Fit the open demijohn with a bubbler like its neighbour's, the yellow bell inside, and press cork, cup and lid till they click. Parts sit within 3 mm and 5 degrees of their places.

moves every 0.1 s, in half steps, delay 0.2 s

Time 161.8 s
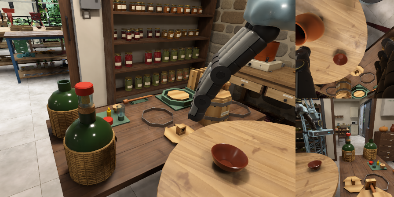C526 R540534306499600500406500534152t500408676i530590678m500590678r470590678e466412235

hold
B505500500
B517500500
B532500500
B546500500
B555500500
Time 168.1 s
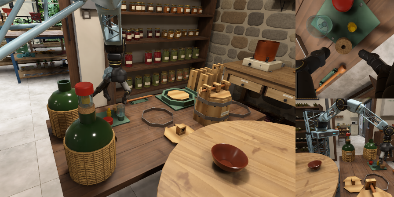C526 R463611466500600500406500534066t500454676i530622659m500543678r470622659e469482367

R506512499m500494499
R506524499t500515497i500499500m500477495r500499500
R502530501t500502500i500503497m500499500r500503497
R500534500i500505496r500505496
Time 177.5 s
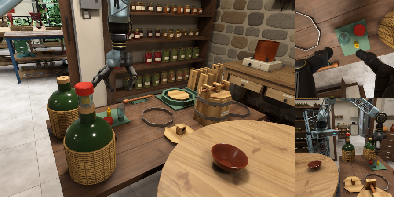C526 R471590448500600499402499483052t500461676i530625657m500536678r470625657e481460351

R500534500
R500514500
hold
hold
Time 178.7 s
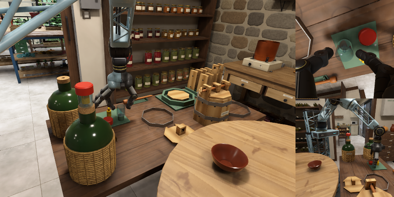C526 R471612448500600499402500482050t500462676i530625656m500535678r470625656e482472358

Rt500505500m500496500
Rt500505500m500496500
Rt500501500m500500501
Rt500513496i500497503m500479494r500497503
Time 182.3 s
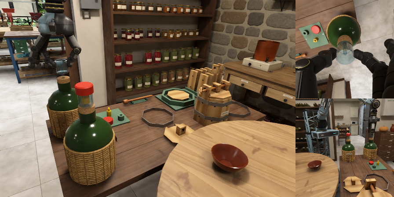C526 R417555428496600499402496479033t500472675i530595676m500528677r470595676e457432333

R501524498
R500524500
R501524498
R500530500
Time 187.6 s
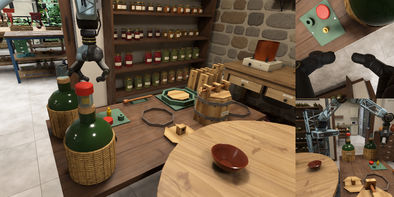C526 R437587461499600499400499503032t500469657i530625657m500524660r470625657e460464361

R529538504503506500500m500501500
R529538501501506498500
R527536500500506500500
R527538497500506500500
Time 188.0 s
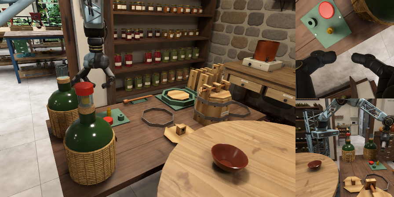C526 R443595463499600500400499508030t500471659i530625657m500524660r470625657e463469363

R529538494501506498500
R527538490501506498500
R526536484500506500500
R527534480500506500500
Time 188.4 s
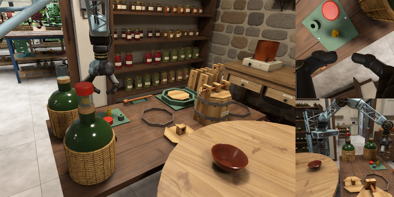C526 R449603462499600500401499512029t500473658i530625657m500525660r470625657e465473364

R522530479501506498500
R517526480500506497500
R512518484
R508512486500502500500
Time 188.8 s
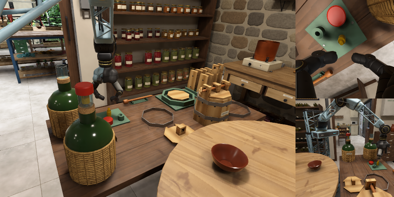C526 R454610458500600500401500517029t500473658i530625657m500525660r470625657e468474364

hold
hold
hold
hold
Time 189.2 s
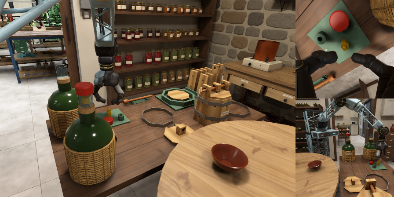C526 R455612456500600500402500518029t500473658i530625657m500525660r470625657e468473364

hold
R498512499t500503500m500497500
R498524496t500501499m500499499
R500530497t500502498i500497503m500496498r500497503
R500528500t500502499i500501500m500498500r500501500
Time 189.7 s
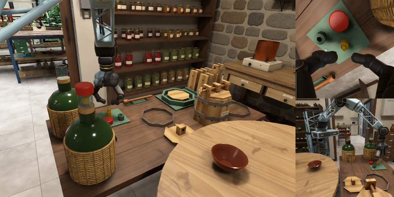C526 R455614455500600500402500518027t500474658i530625657m500523660r470625657e468474364

R500522500t500504500m500496501
R500516500i500501499r500501499
Rt500504501m500496501
Rt500504500m500495500
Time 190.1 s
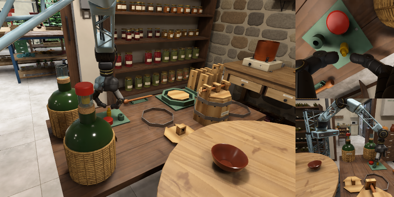C526 R455619455500600500402500518021t500476657i530624657m500520660r470624657e468477366

Rt500504500m500495500
Rt500504500m500495500
R500500500t500504500m500495500
Rt500504500m500495500
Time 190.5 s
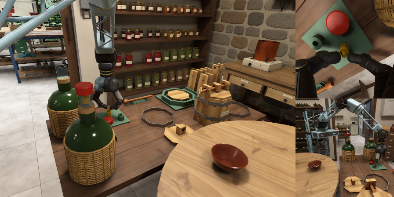C526 R455619455500600500402500518011t500480658i530623658m500515660r470623658e468478366

Rt500504500m500495500
Rt500501500m500499500
Rt500501499i500501499m500497498r500501499
Rt500503497i500498502m500494496r500498502
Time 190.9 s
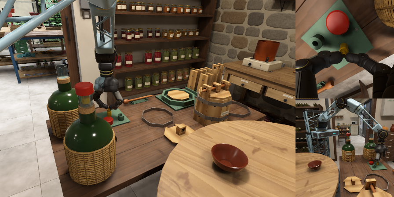C526 R455619455500600500402500518004t500484659i530623658m500511661r470623658e468478366

Rt500504497i500493506m500492495r500493506
Ri500491508r500491508
Rt500505497i500490507m500491495r500490507
Ri500492505r500492505
Ri500492505r500492505
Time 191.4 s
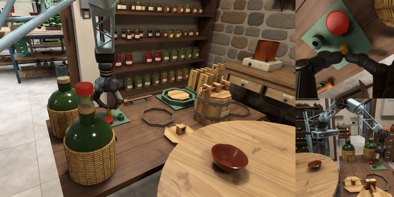C526 R455620455500600500402500518004t500483658i530615665m500511660r470615665e468478366

R500496500i500492505r500492505
R498482503i500492505r500492505
R494466508500498500500i500493504r500493504
R486444519500492500500
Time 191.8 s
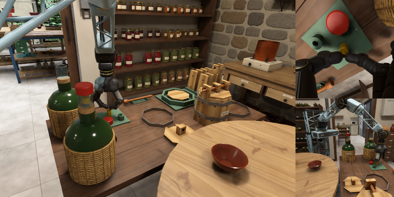C526 R455619455500600500402500518004t500483658i530605671m500511660r470605671e468478366

R477430528500488500500i500496502r500496502
R464414529500484500500
R458406521500482500500
R453402513498482499500i500498501r500498501e485464484
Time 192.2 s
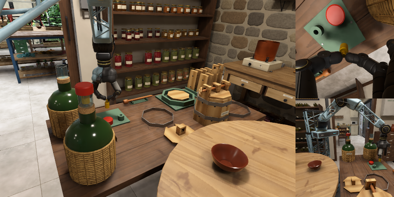C526 R451607460500600500401500512004t500483658i530599675m500511660r470599675e467474365

R452402505498482499500
R451404496500482500500
R448404487499482502500
R445404480499482502500
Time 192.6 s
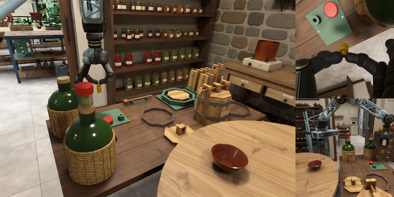C526 R442586462501600500400501498004t500483658i530597676m500511660r470597676e463466362

R446408476500482500500
R446410468500482500500
R448412460498482499500
R450414454497482500500
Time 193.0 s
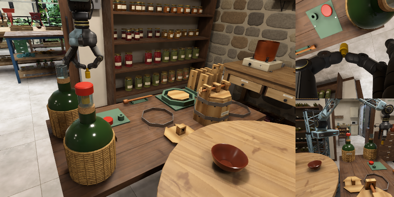C526 R430567458500600501401500485004t500483658i530597676m500511660r470597676e459455355

R450420446497482500500
R455426433499482502500
R462438423500482500500
R477462419500482500500
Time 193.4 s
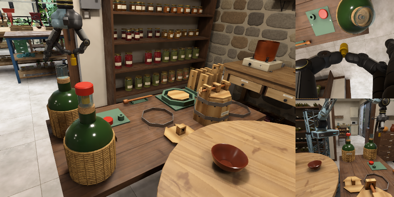C526 R419549447501600500404501472004t500483658i530597676m500511660r470597676e456443346

R491486424497486500500
R503506441497490500500
R509514460497492500500
R507512480
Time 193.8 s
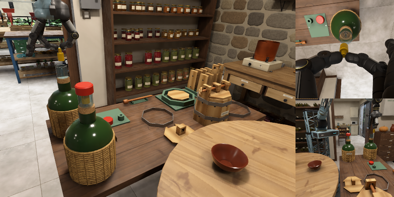C526 R415542431501600501408501461004t500483658i530597676m500511660r470597676e455431333

R502504494
hold
hold
R502500501
